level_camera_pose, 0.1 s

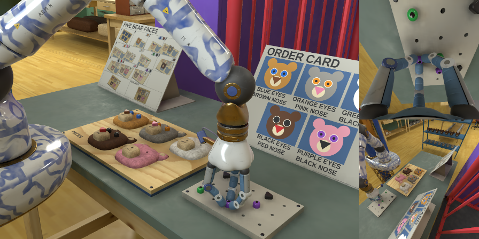R 104 457 658, 0 100 -1, 99 0 12, 9, tips 0 -12 145, 12 7 146, -11 6 146. Base. Camera 488, 0 38 92, 100 0 0
R526614414500600499599500512009t500500500i500500500m500500500 B500500500

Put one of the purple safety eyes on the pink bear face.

R526612414500600499599500512000t500512493i484491490m516491489
